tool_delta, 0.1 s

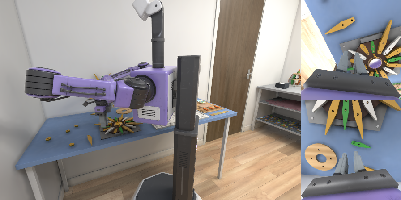R -334 379 1053, 0 100 -1, -77 0 -64, 21. L -282 378 763, 0 100 0, 7 0 100, 21. Base. Camera 455, -1 29 96, 100 2 0

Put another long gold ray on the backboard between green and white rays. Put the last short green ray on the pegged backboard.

R501511502500500476500 L508495501500500475500 B500500500
